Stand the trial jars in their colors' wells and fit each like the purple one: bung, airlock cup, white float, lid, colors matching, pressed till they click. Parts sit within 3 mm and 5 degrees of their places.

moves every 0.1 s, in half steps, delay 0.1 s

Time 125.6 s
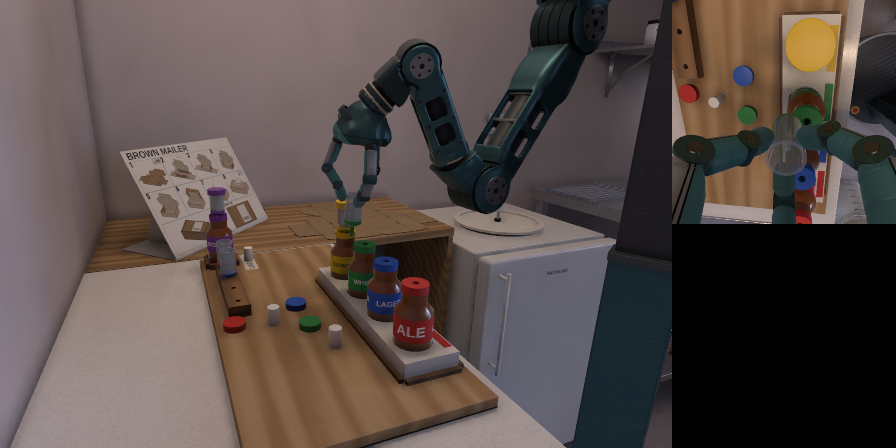C516 R510541439488599502598512484024t500482651i518510651m479512652e567540453

R518510499i469484479m533482478
Ri468484479m533482478
Ri468485479m533483478
Rt500522488i468485479m533483478
Ri468485479m533483478
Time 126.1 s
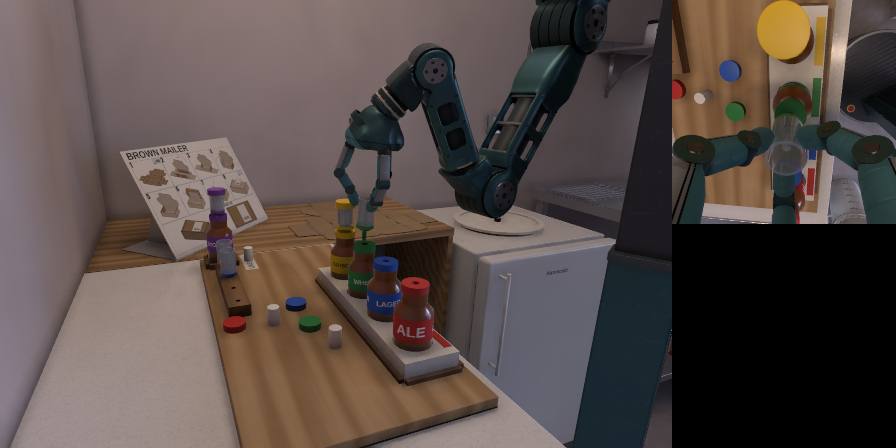C516 R511542439489599503598512484024t500482651i517510651m479512652e569541453

R502502499i468485479m533483478
R502506499i468485479m533483478
R500510500499500498500i468485479m533483478
R496510502497500495500i468485479m533483478
R496510502497500495500i468485478m533483477
R496510502497500495500i468485478m533483477
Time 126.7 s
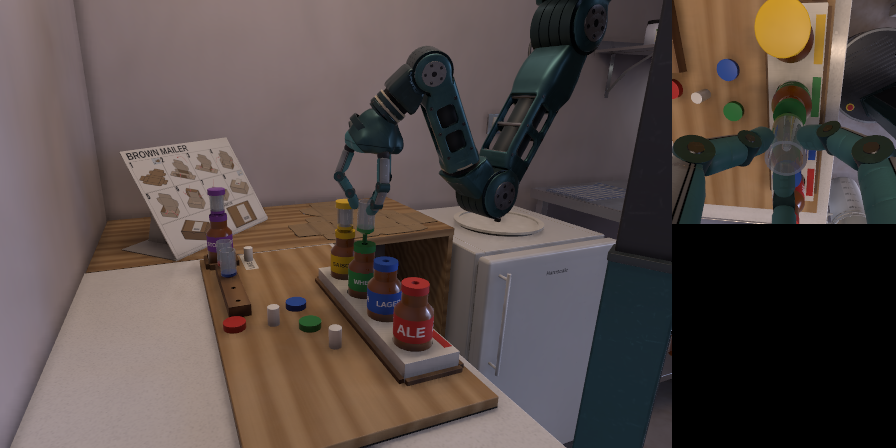C516 R511544439491600501598509484024t500482651i517510651m479512652e569541454

R496512502i468486479m533483478
R497512504498500496500i468486479m533483478
R498512501i468486479m533483478
R500512500i468486479m533483478
R500512500i468486479m534483478
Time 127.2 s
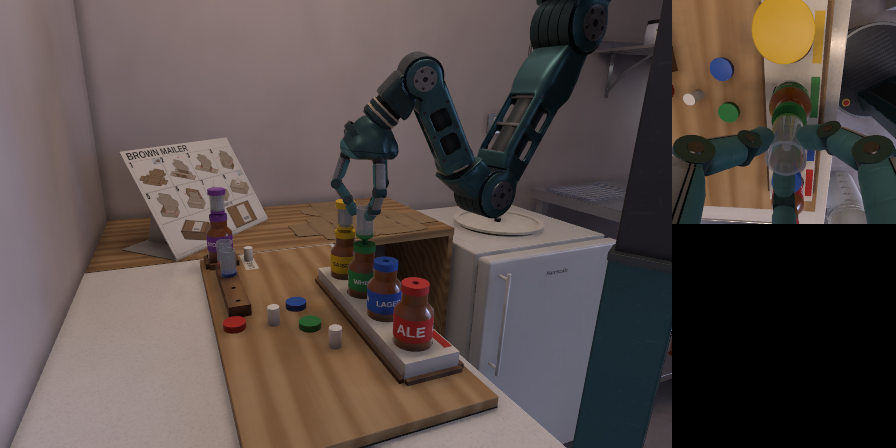C516 R511547439494600500599506484024t500482651i518510651m480512652e569542455

R500510500i468486479m534483478
R500510500i468486479m534483478
R500512500i468486479m534483478
R500514500i467486479m534483478
R500518500i468486479m534483478
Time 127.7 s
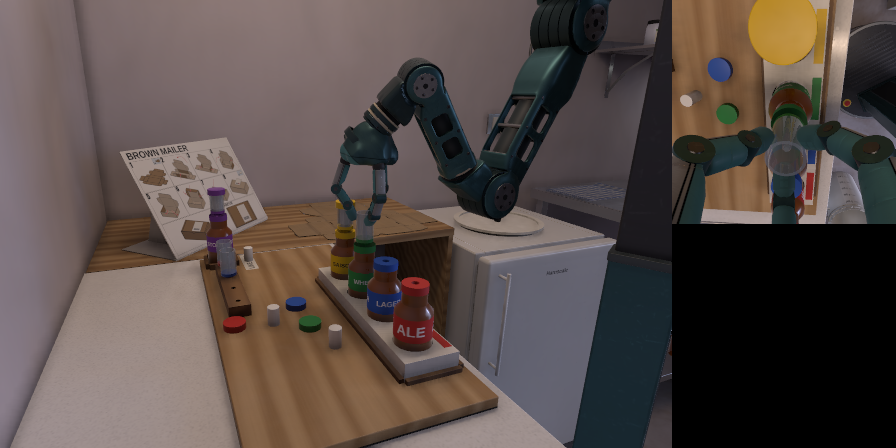C516 R511549439493600500598507484024t500482651i517510651m480512652e571542456

R500524500i468486479m533484478
R500528500t500523486m531482479
R500530500
R500534500
R499538498
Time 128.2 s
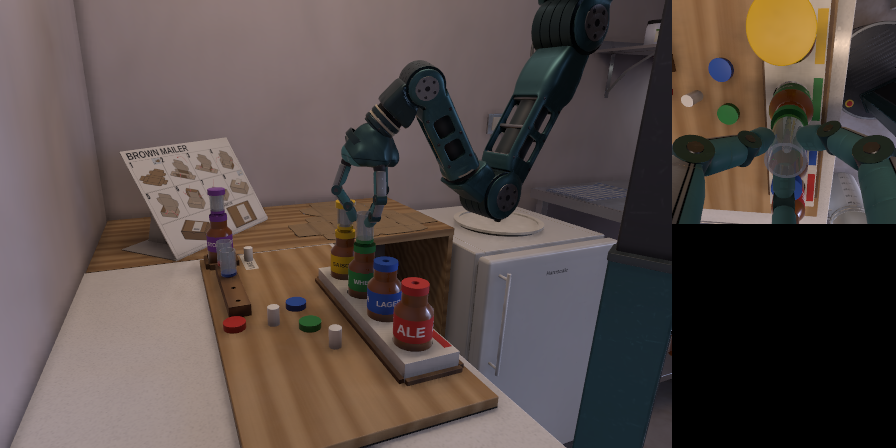C516 R511550439492600499598508484024t500483650i517510651m479512651e572543456

R492502498500500500500
hold
R492506498
hold
hold
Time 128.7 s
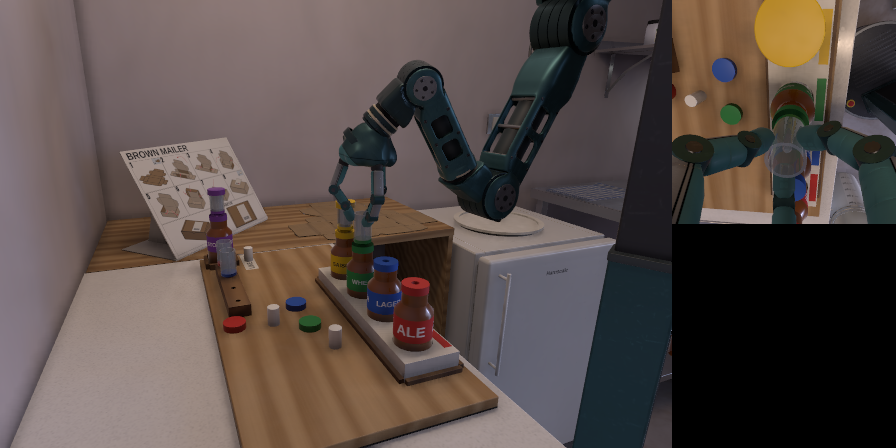C516 R510549439492600499598508484024t500483650i517510651m479512651e571543456

hold
hold
Rt500520490i474485484m528484484
R499504498t500508497i488493495m512493495
Rt500499500i500500501m500500501
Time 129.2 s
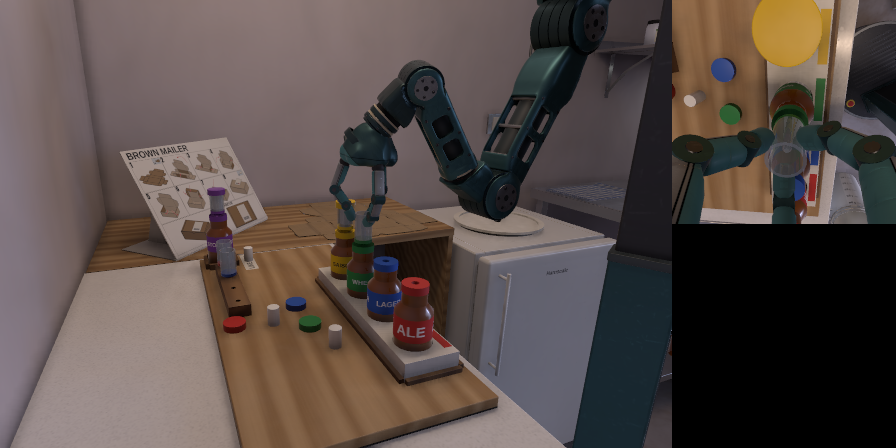C516 R510549439492600499598508484025t500482651i518510651m479512651e571543456

Ri501500500m499500500
Rt500499500i501501500m499501500
R497502499t500499499i501501499m499501499
R499488498t500495500i503502500m497502500
R500472500t500487500i509505500m492505500
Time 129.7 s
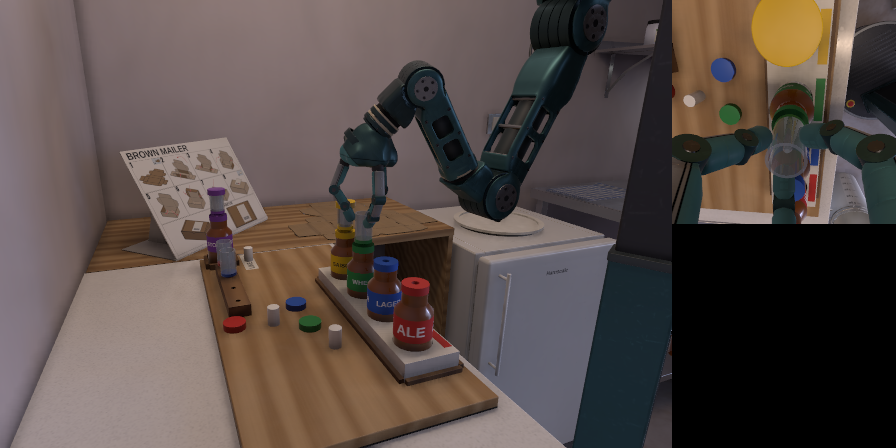C516 R510549439492600499598508484031t500479651i521512651m476514651e571543456

R500460504500502500500t500489502i510506501
R495458512500506500500t500492502i507504501m496502501
R472468520501506502500t500497501i503502501m500500501
R444484526501506502500
R420502532503504501500t500499500i499500500
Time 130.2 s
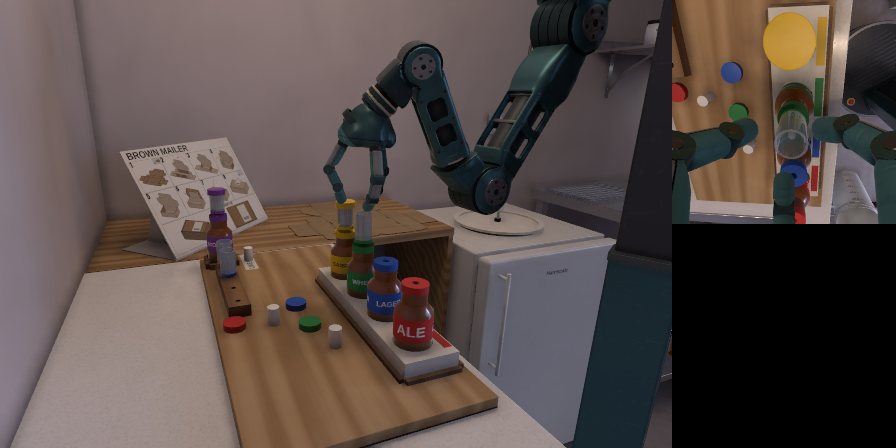C516 R506541441491600500598509481051t500468652i530517652m471517653e563538455

R404512533
R398520534501502502500
R397524533
R400528529500502504500
R400532529
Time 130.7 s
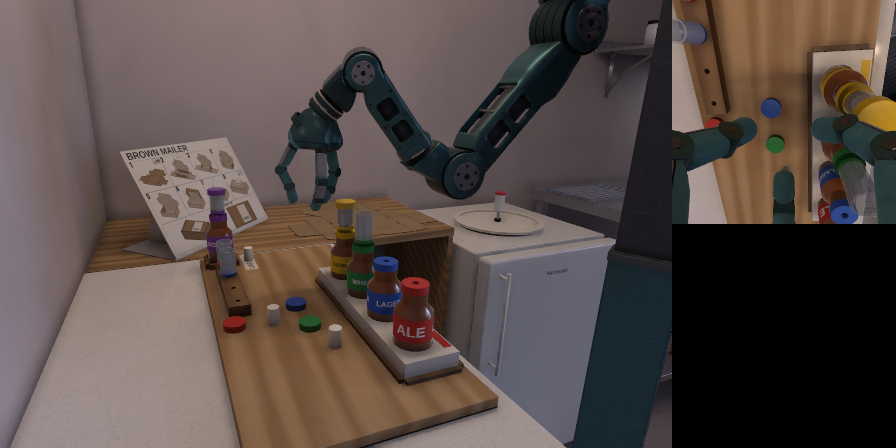C516 R481545450491600501597509479050t500467652i529517652m471517653e551531459

R400536529502500504500
R401538526
R402542525
R406548524500500504500
R419556519
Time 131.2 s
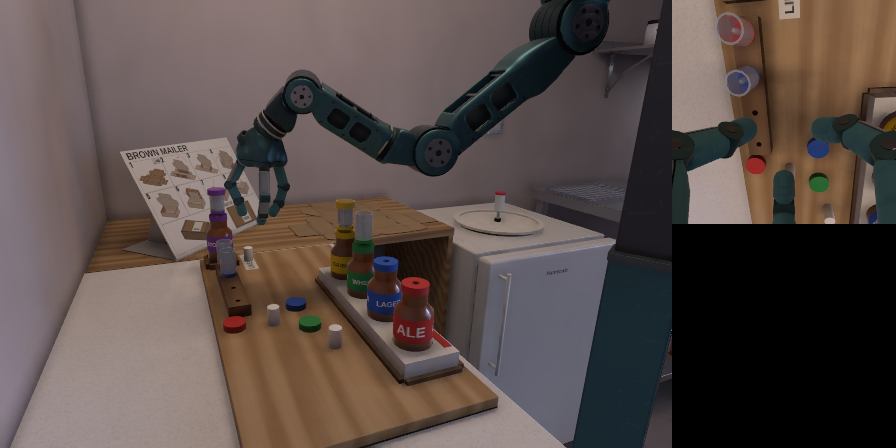C516 R456555457491600502597510479050t500467652i529517652m471517653e539518463

R433562515
R457560509502498504500
R477550503
R491530500
R497510499
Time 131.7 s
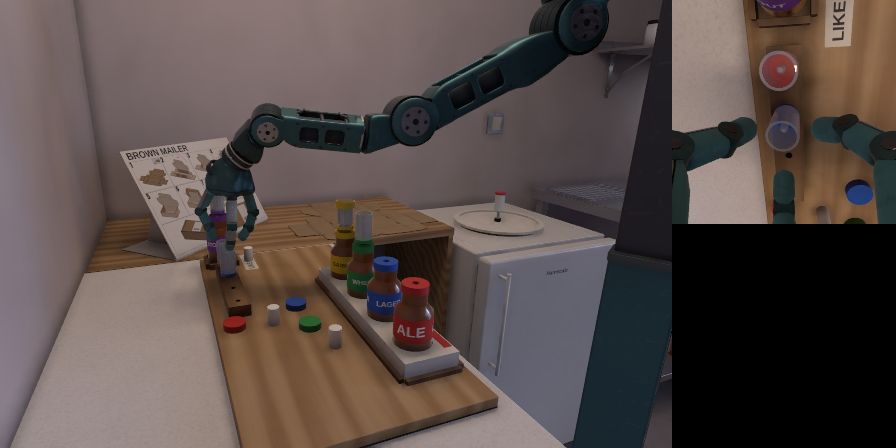C516 R444569460489599503597511479050t500467652i529517652m471517653e532508464

hold
hold
R500514500t500502500i498499500m502499500
R500526500t500505500i496498500m505497500
R500526500
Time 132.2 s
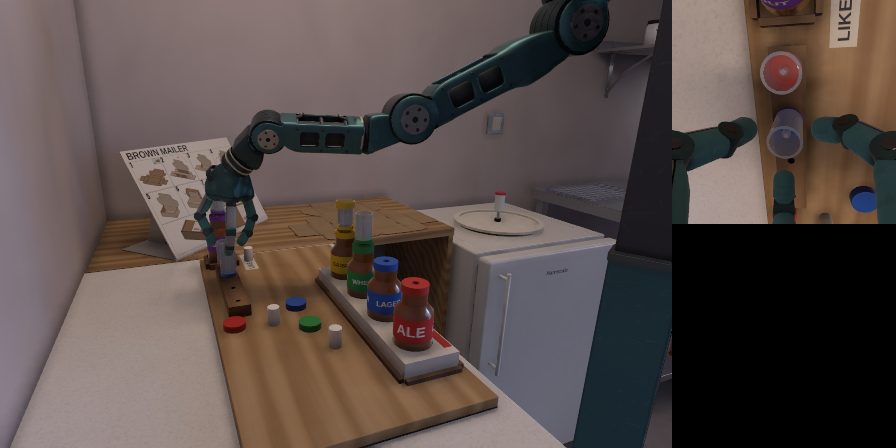C516 R443572460489599503597512479046t500469652i528516652m473516653e532508464

R500516500t500505500i496498500m505497500
R500508500t500505500i496498500m505497500
Rt500505500i496498500m505497500
Rt500505500i496498500m505497500
Rt500505500i496498500m505497500
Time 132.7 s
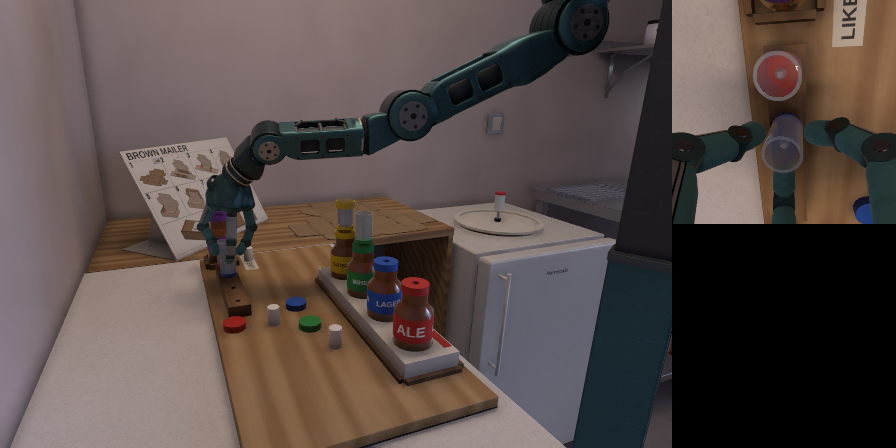C516 R443574460488599503597512479032t500476653i522513652m480512653e531507463

Rt500500499i496498500m501499500
Rt500499500i496498500
Rt500507498i494496497m509495496
R501498502t500518493i483490490m521487488
R501484502t500522490i478487486m526485484
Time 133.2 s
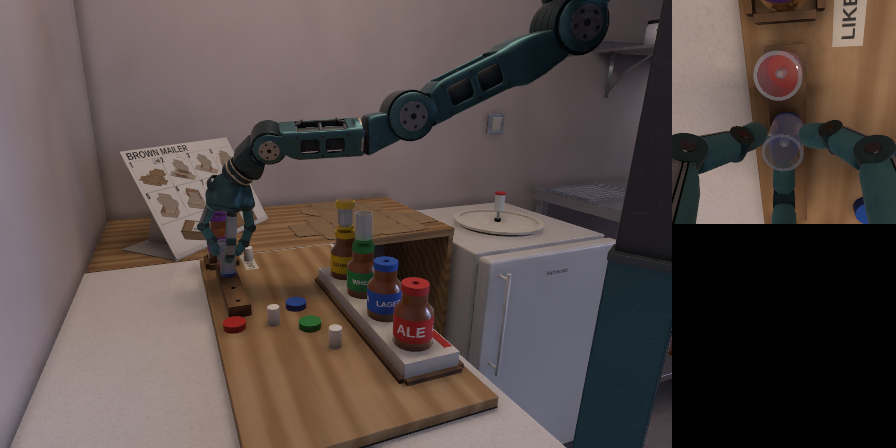C516 R443574460488599503597512480028t500478653i519511652m481511653e532507464

R502464499
R505438497
R514418492t500519491i479488488
R533414482t500520490i478487487m526485484
R554424469t500523488i475485484m528483481
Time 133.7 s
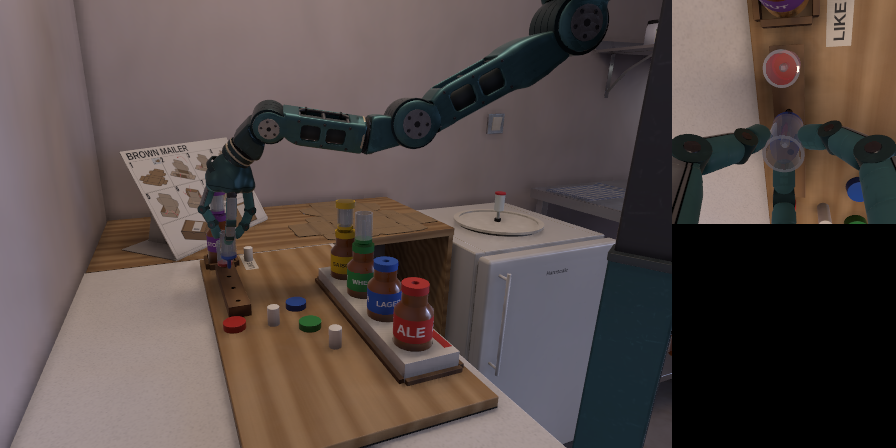C516 R446558458488599503597512479025t500479652i518511651m482510652e535513463

R573442458499502498500t500525486i472484481m531481478
R584456453t500526486i471483480m532481477
R591470449m532481477
R592478451m532481477
R592482452
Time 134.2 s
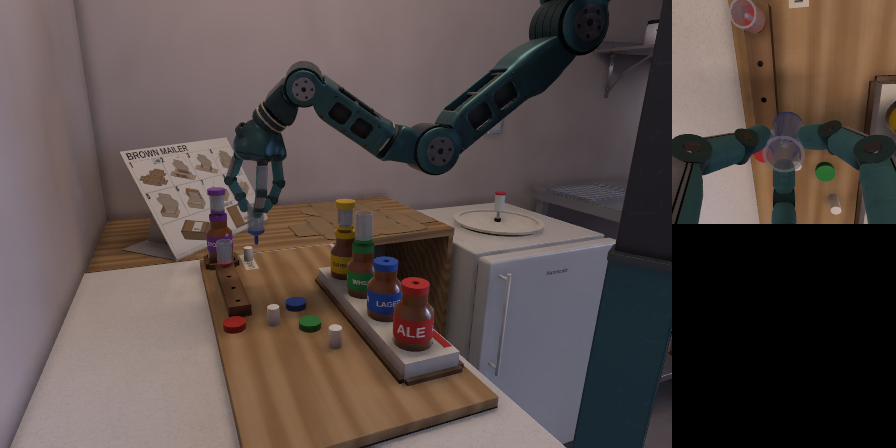C516 R468547447488599502597512479025t500479652i518511651m482510652e546526457

R594482451
R594482451
R594484451
R593486450
R592486448
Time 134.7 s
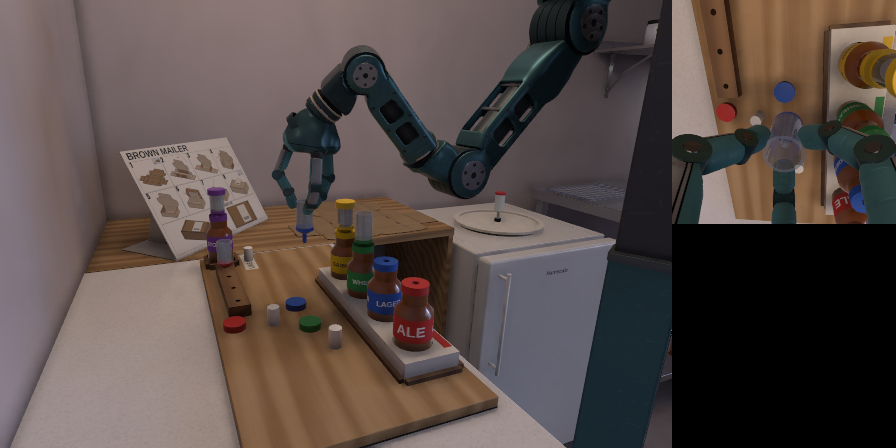C516 R490543436488599502597512479025t500479652i518511651m482510652e558534450

R591488446
R590492444
R587496446
R578500451
R555508463
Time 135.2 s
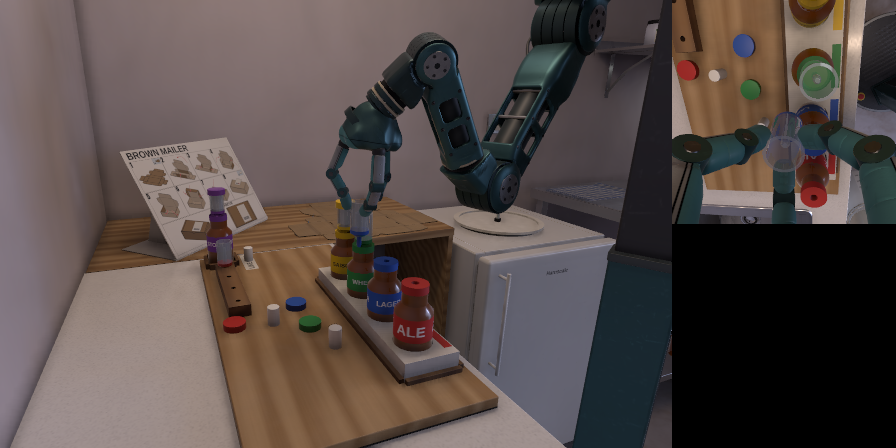C516 R515540421488599502597512479025t500479652i518511651m482510652e570537442

R533512477t500523487i473484482m529482480
R515510490t500518491i479488488m523485486
Rm523485486
Rm523485486
R500500500m523485486
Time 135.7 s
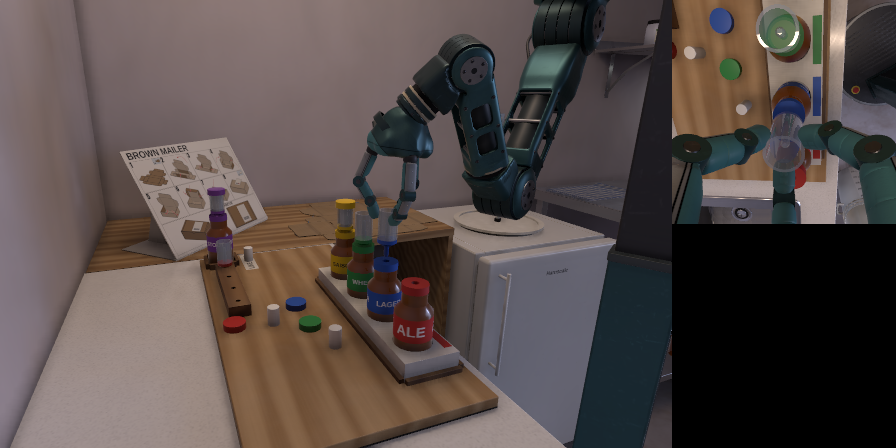C516 R519542418489599503597512479025t500479652i518511651m482510652e573539441

Rm523485486
R501502497m523485486
R501504497m523485486
R499508498502498499500m523485486
R497510499m523485486
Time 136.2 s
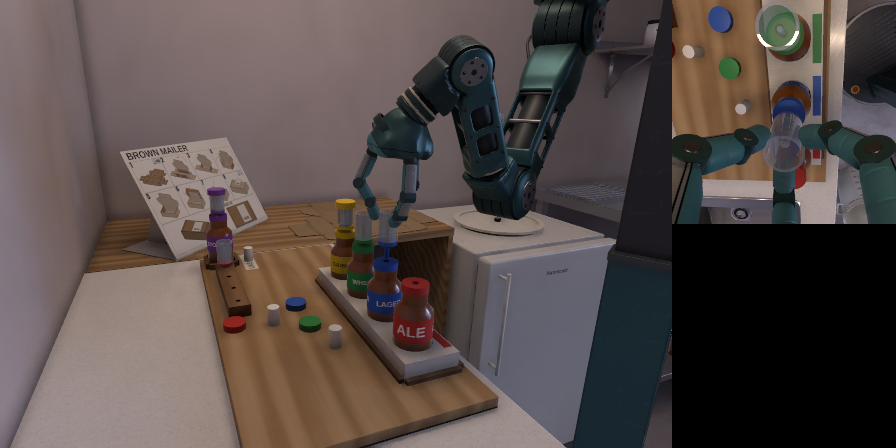C516 R519543417489599503597511479025t500479652i518511651m482510652e573539441

R497512499501500497500m523485486
R498512501m523485486
R498512501m523485486
R500510500499500498500m523485486
R500510500m523484486
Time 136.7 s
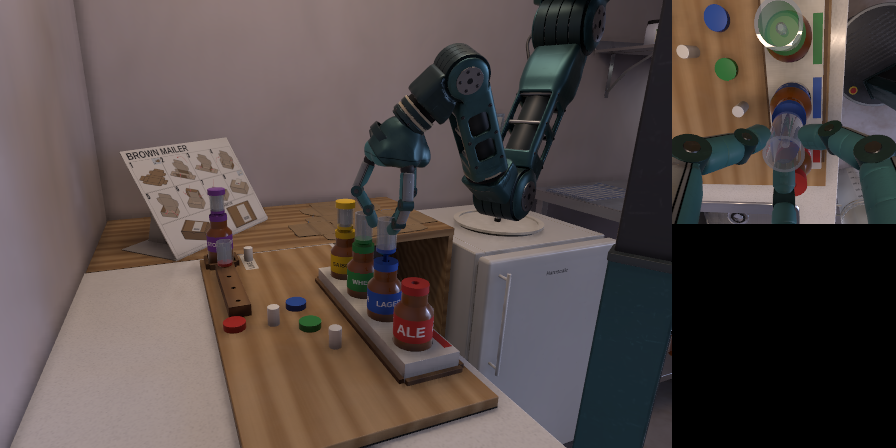C516 R519546417491600503597510479025t500479652i518511651m482510652e574539442

R500510500m523484486
R500512500m523484486
R500512500m523484485
R500512500m523484485
R500510500m523484485
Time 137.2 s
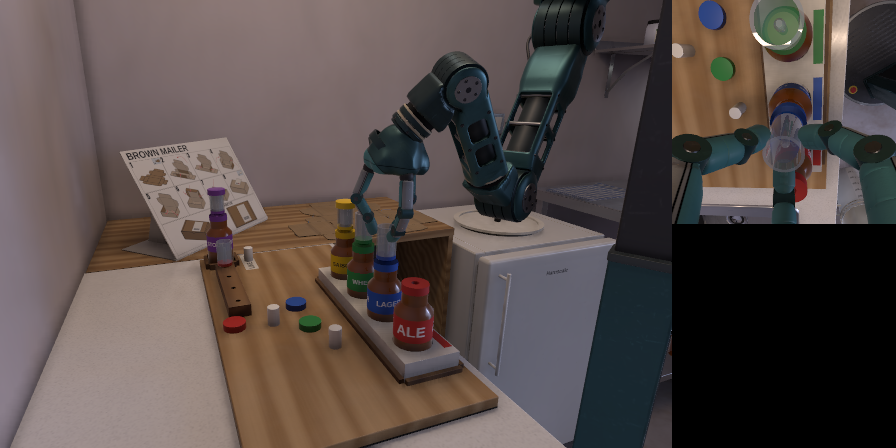C516 R519549417491600503597510479025t500479652i518511651m482510652e575540443

R501514502t500521489i476486485m526483482
R500520500t500523488i473485483m529481480
R500522500t500526486i471483480m531480477
R500526500
R498530501
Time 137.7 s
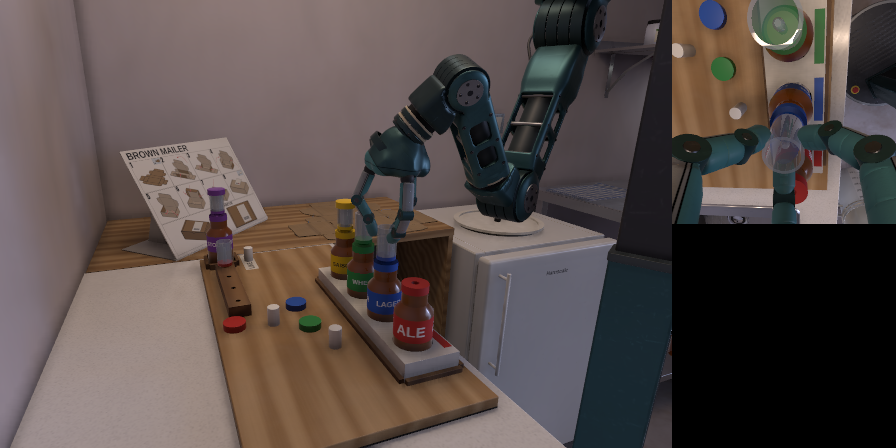C516 R519550417489599502597511479024t500480652i518510651m482510652e575541444

R500534500
R500536500
R494502497500500500500
hold
hold
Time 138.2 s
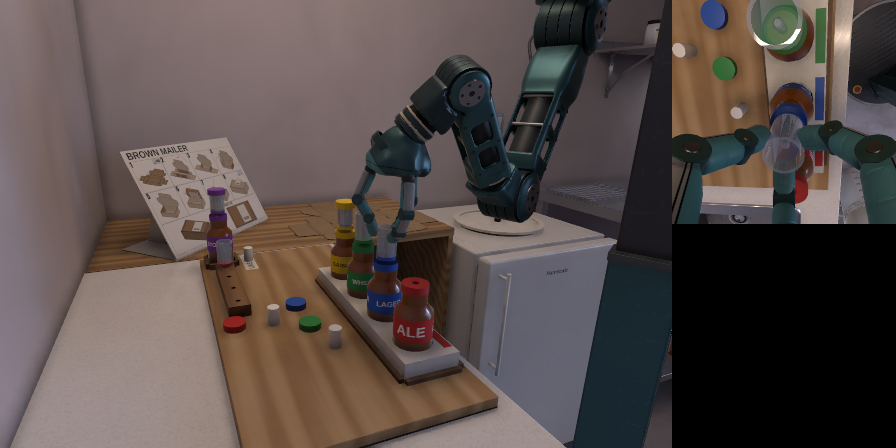C516 R518549417489599502597512479025t500479652i518510650m482510652e575541444

hold
hold
hold
hold
Rt500519491i478488488m524486486
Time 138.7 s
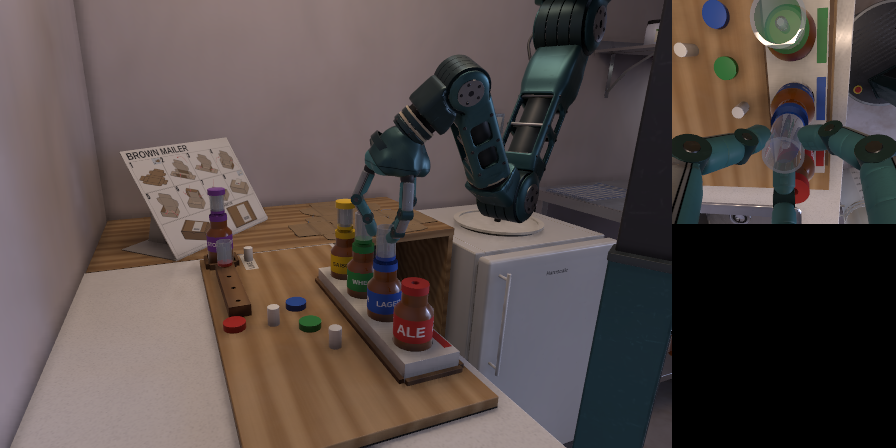C516 R518549417489599502597511479025t500479652i518510650m482510652e575541444

R497504499t500506498i493496497m508496497
Rt500499500i500500501m499500500
Rt500499500i501500500
Rt500498500i501501500m499501500
R498502501t500498500i502501500m499501500
R498486501t500494500i506503500m494504500
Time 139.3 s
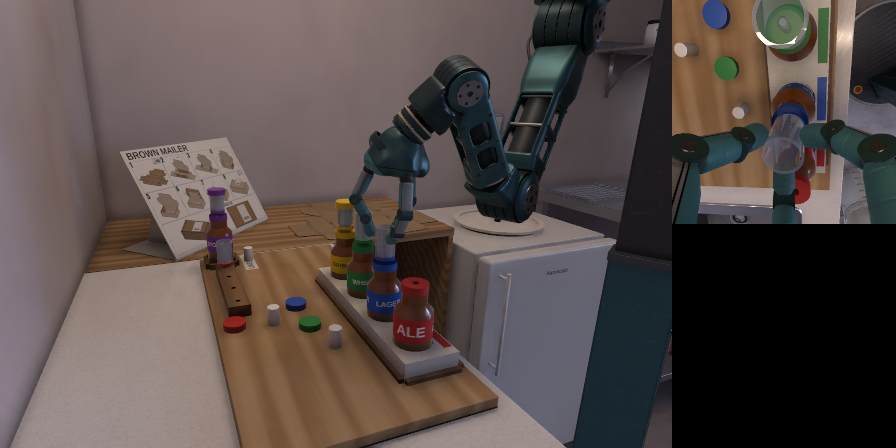C516 R518549417489599502597511479030t500476652i521512651m480512652e575541444

R497468504t500491500i510506501m490506500
R492456518500502500500i510506501m492505500
R481454540
R457462560t500498500i501501501
R433476570500502500500
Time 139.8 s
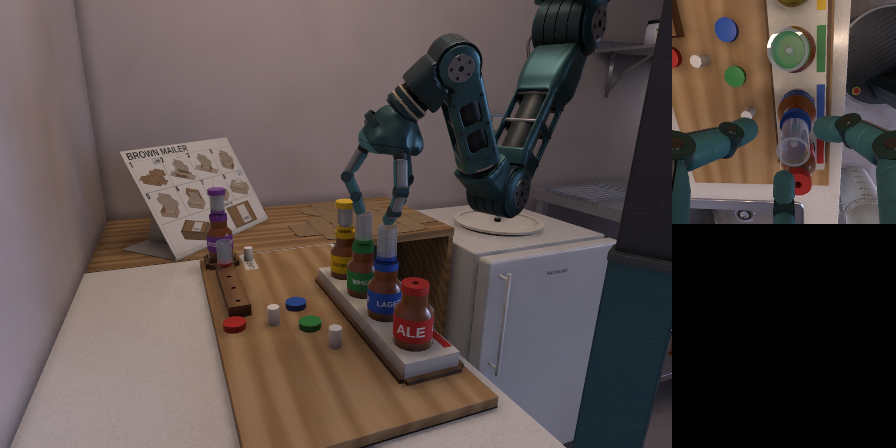C516 R512539426489599502597511478051t500467652i531518652m471517652e568537444

R417490570i498499500
R410500565500500500500
R408508561503498501500
R406512558501498502500
R405514556
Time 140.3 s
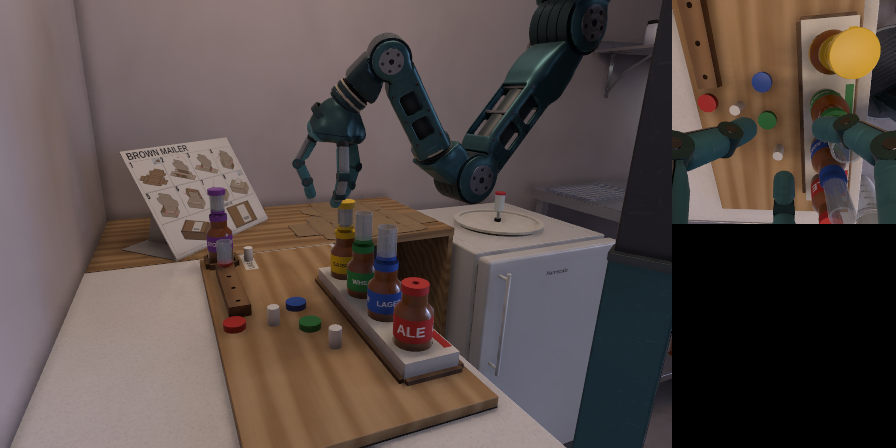C516 R491540441490599503597511478051t500467652i529517652m471517652e556532453

R403514557
R402516555
R404516554
R404516554501504502500
R405514556501506502500
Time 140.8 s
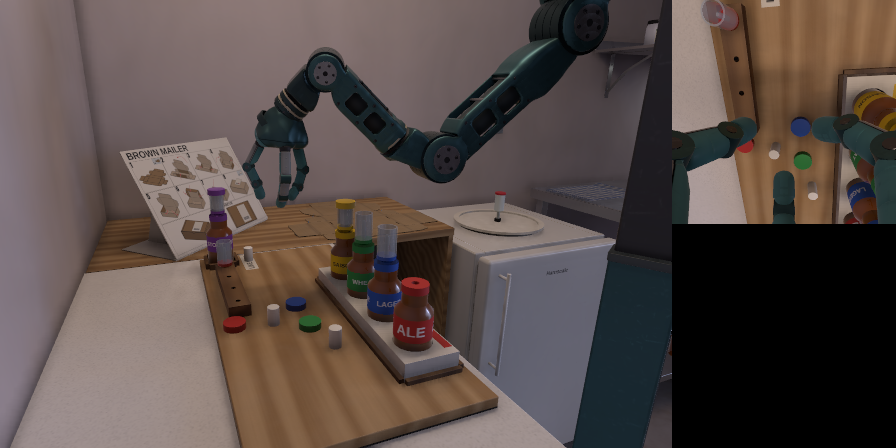C516 R466544455490599503597510477051t500467652i529517652m471517652e543523461

R406514558499508503500
R409514558500510504500
R414514555502514504500
R423512551501514502500
R441512539501510502500
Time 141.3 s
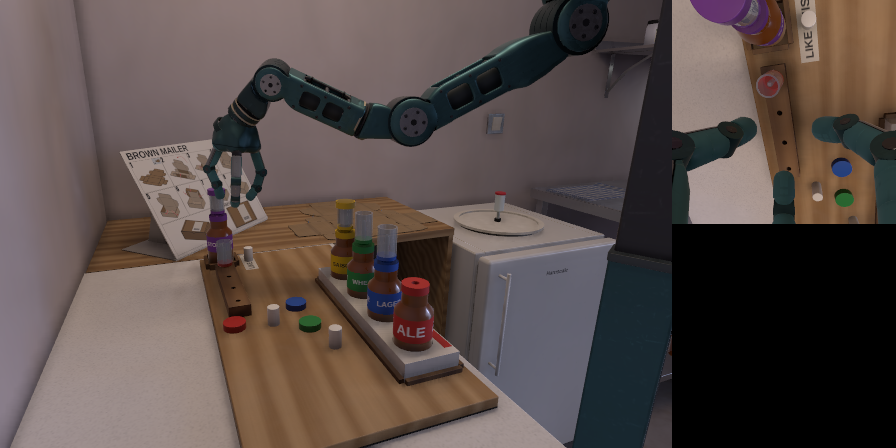C516 R443548470490599504594510468051t500467652i529517652m471517652e530505468

R461514525500508504500
R482510512
R493504504501502502500
R499500498
hold
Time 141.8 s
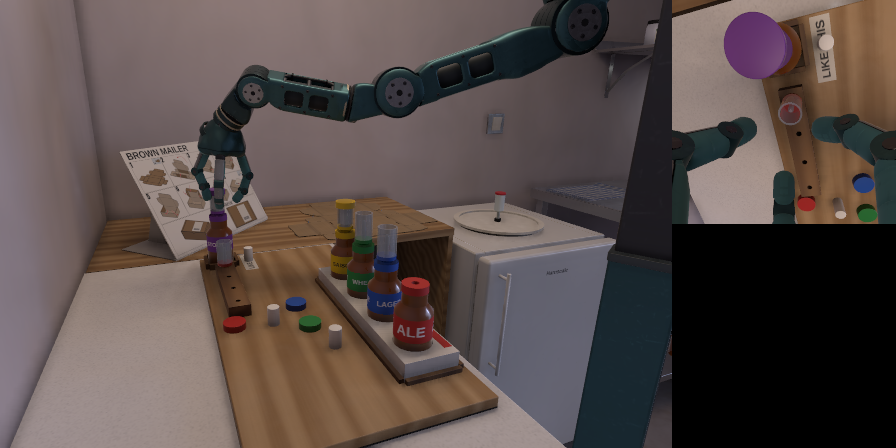C516 R438549474489599505593512464051t500467652i529517652m471517652e526496469

hold
hold
R500504500
R500514500e500516500
R500532500e500534500
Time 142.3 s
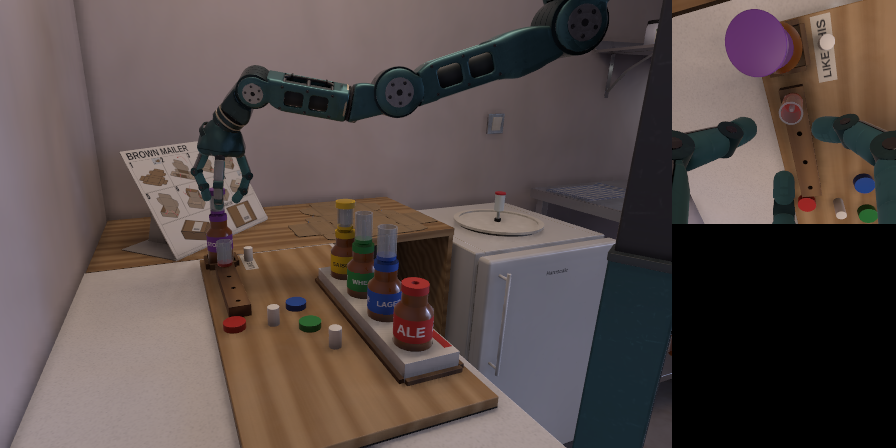C516 R438551474489599505593512464051t500467652i529517652m471517652e526498469

R500546500e500548500
R500554500e500550500
R500558500e500548500
R500554500e500546500
R500546500e500546500
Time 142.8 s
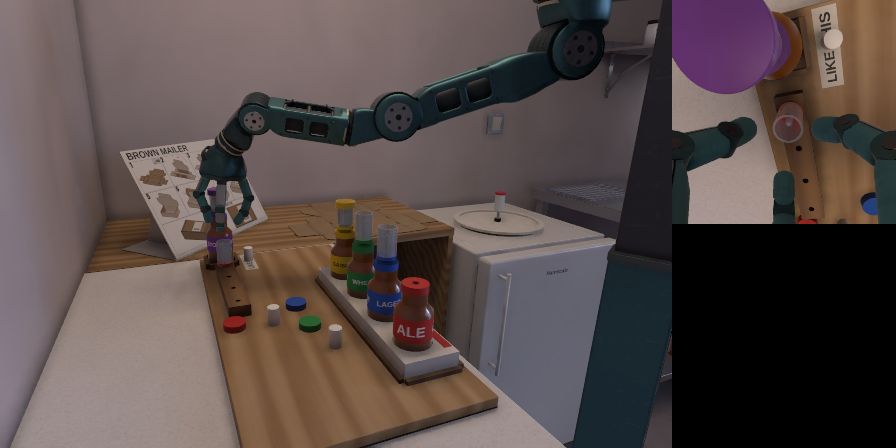C516 R438565474489599505593512464051t500467652i529517652m471517652e526510469

R500534500e500546500
R500520500e500532500
R500506500
hold
hold
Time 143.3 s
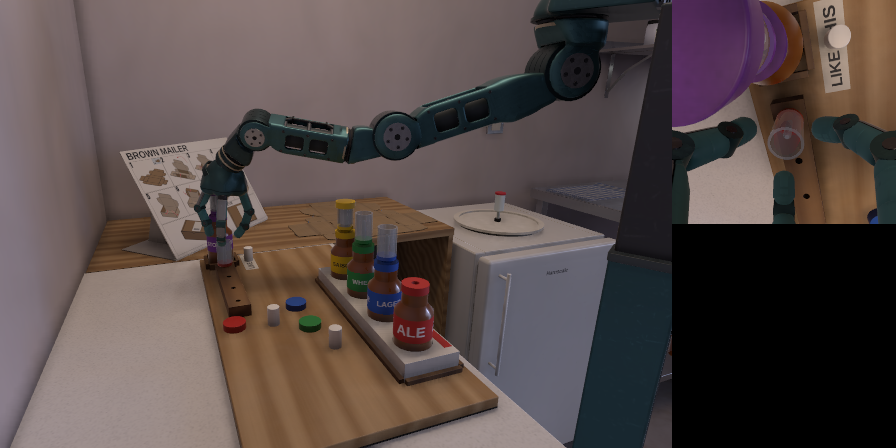C516 R438569474489599505593512464051t500467652i529517652m471517652e526516469

hold
R500504500t500501500
R502514499t500505500i496498500m504498500
R502524499
R503526501t500505500i496498500m504498500
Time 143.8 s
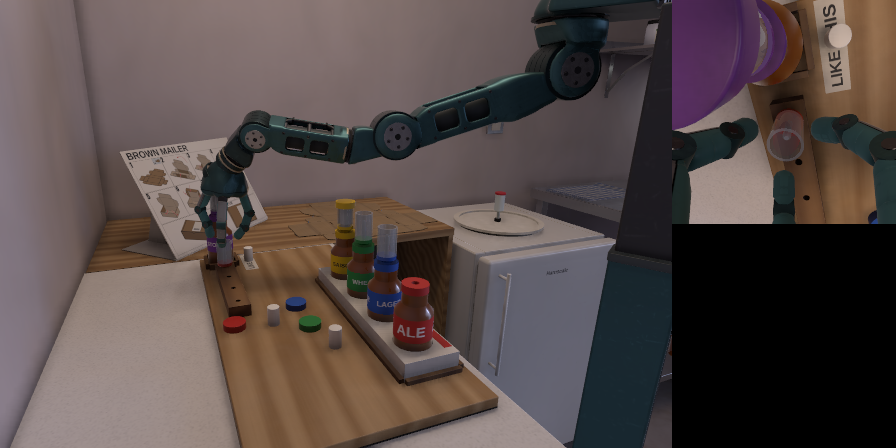C516 R438572474489599505593512464045t500470652i527516652m473515652e527517469

R500518500t500505500i496498500m504498500
R503510501t500505500i496498500m504498500
Rt500505500i496498500m504498500
R500500500t500505500i496498500m504498500
Rt500505500i496498500m504498500
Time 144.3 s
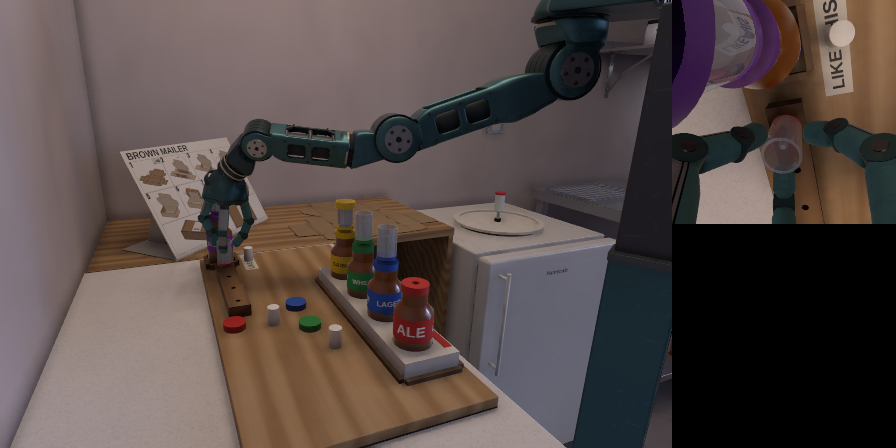C516 R438574474489599505593512464031t500478653i521512652m478513653e527517469

Rt500501500i496498500m501499500
Rt500499500i496498500m499500500
Ri496498500
Rt500502500i499500500m501499500
Rt500512495i488493494m514492494
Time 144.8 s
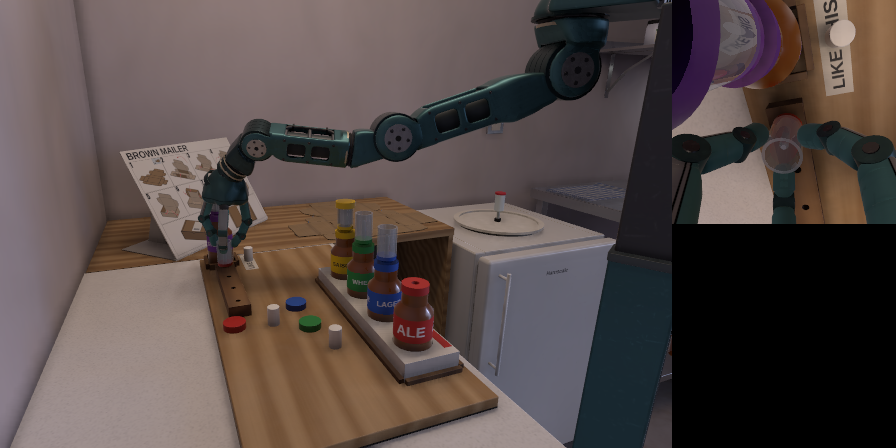C516 R438574474489599505593512464030t500477653i518510653m478513653e527517469

Rt500519491i479488487m524486487
Rt500519490i477487485m525486486
R500492500e500494500
R500478500e500480500
R500462500e501466502
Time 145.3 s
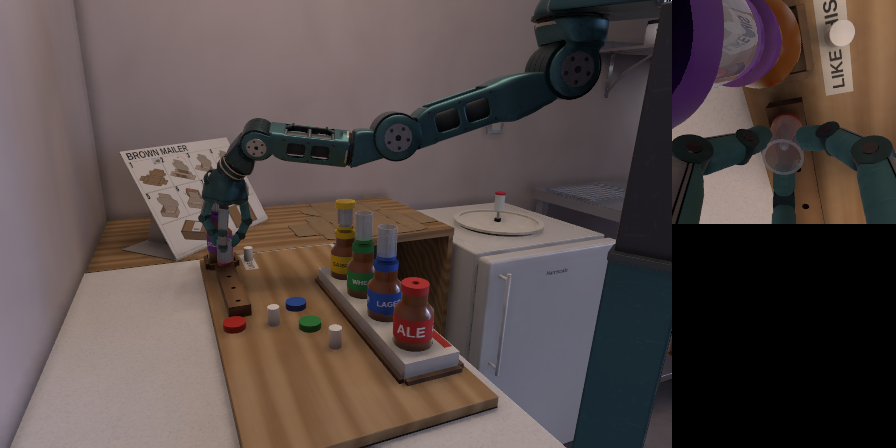C516 R438572474489599505593512464025t500480652i517510651m480512652e527516469

R501450502i478488487e501460502
R501450502e501460502
R502456499e500462500
R500462500e500462500
R500462500e500462500
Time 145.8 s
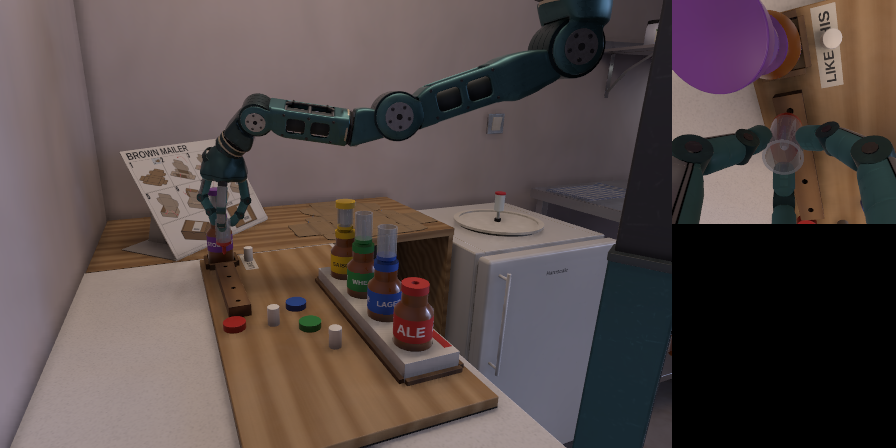C516 R438560474489599505593512464025t500480652i517510651m480512652e527505469

R500462500e500462500
R500462500e500462500
R502464499e500462500
R500462500e500460500
R500462500e500460500
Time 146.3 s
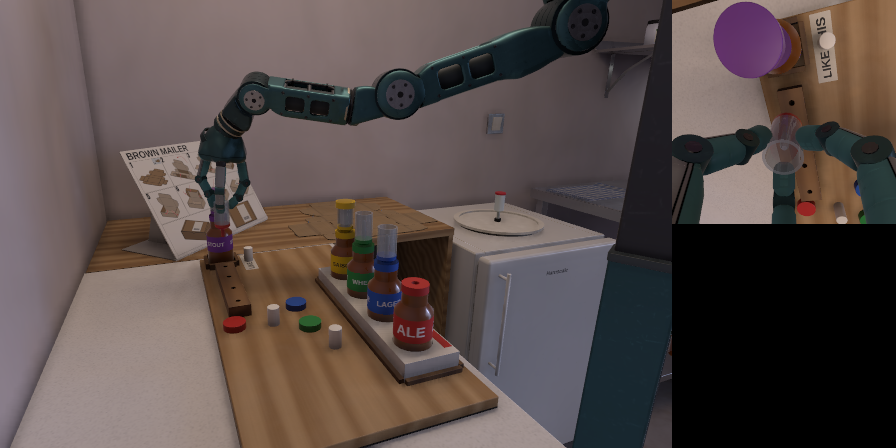C516 R438550474489599505593512464025t500480652i517510651m480512652e527495469

R500468500i478488487m524487486e500460500
R500480500i478488487m524488486e501468502
Ri478488487m524488486e501484502
Ri478488487m524488486
Ri478488487m524488486
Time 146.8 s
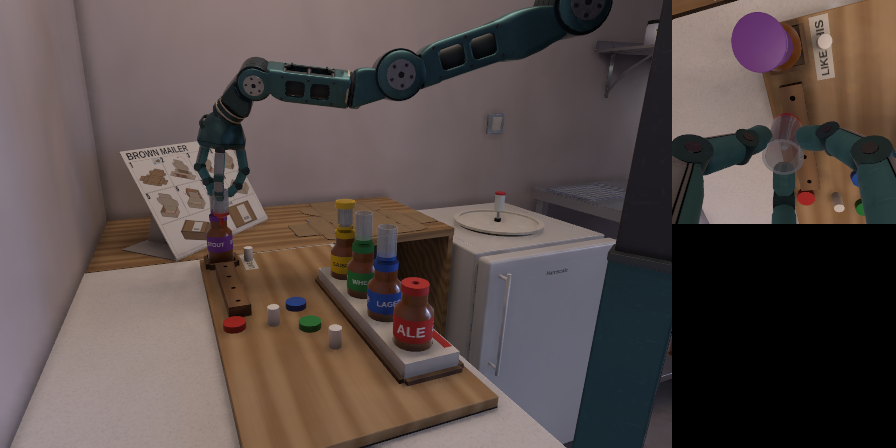C516 R438546474489599505593512464025t500480652i517510651m480512652e527489469

Ri478488487m524488486
Ri478488487m524488486
R506496494i478488487m524488486
R517494486500498500500i478488487m524488486
R536494469500496500500i478488487m525488486
R554492453500494500500i478488487m525488486
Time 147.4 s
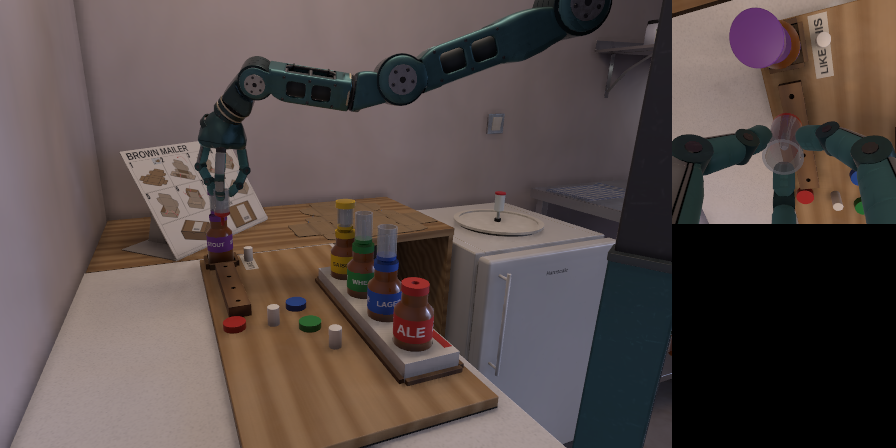C516 R440546472489599504593512465025t500480652i517510651m480512652e530497467

R571492439500494500500t500519491i477487486m526487485
R581492431500492500500t500521489i474486483m529486482
R584494428499492498500t500524487i471484480m532484479
R581494427499492498500t500525486i470483479m533484478
R581494427501492497500i470483479m533484478
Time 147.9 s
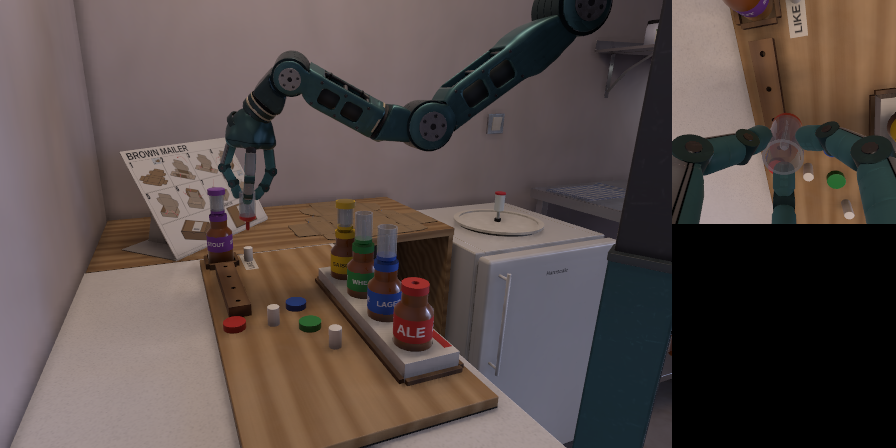C516 R459544455488599503595512471025t500481652i517510651m480511652e544515460

R581496427501490497500i470483479m533484478
R581496427499490498500i470484479m533484478
R583494426500492500500m533484478
R583494426500492500500m533484478
R581494427499490498500i470484479m533484478
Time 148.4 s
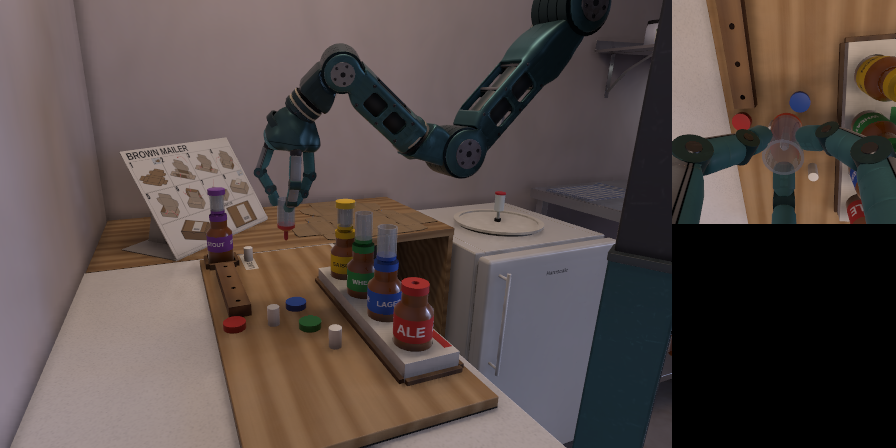C516 R481543436488599503597513479024t500481652i517510651m480511652e557525451

R581494427501488497500i470484479m533484478
R581494427501488497500i470484479m533484478
R582494429499488498500i470484479m533484478
R583494430499490498500i470484479m533484478
R584494432500490500500t500522488i473485482m531486481
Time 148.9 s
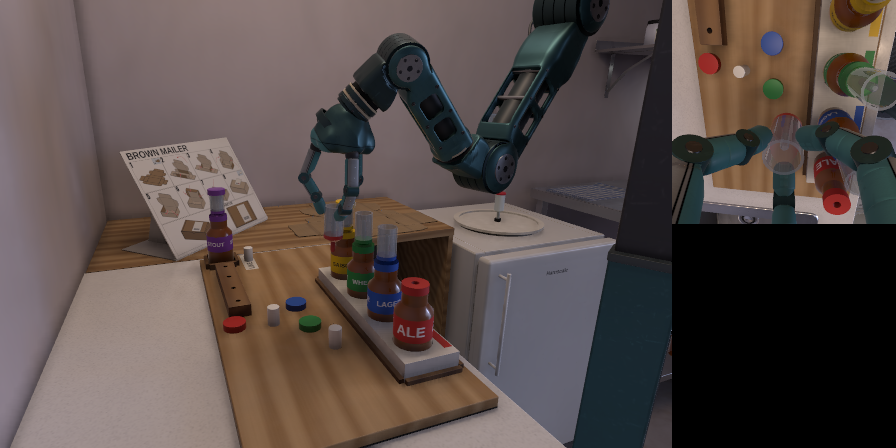C516 R504541416488599501599512490024t500481652i517510651m480511652e568529444

R586494431500488500500t500521489i474486483m530487482
R582496433499488498500t500517492i478489488m525490486
R578500438499490498500i478489488m525490486
R564504450500492500500i478489487m526490486
R545510465500494500500i478489487m526490486
